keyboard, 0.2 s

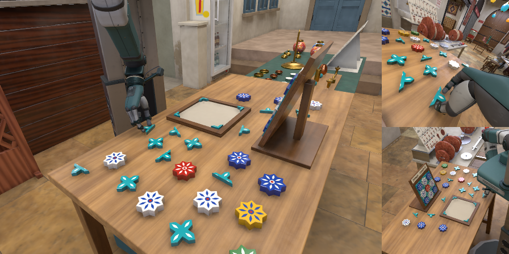R -167 374 680, 30 95 -13, -35 -2 -94, 14, tips 15 26 125, 15 67 125, 6 44 74. Base. Camera 392, -2 49 87, 100 4 0

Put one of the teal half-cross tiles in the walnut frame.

> f2
